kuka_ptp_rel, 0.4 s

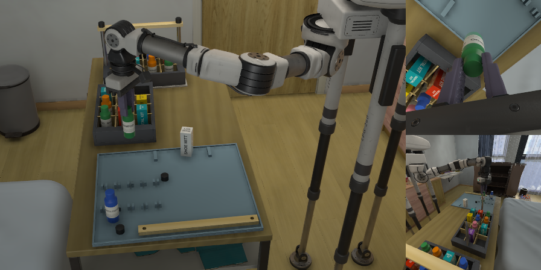R joints -49 103 87 82 -103 -95 0, 814 71 190, 0 0 -100, 55 83 0, 23. Torso joints 629. Base. Camera 747 1297 959, -10 -81 -58, -99 12 0

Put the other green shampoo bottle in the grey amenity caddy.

PTP_REL {A1 1.80, A2 2.17, A3 0.41, A4 3.05, A5 -2.75, A6 1.18, A7 -21.07}
GRIP(19.9)
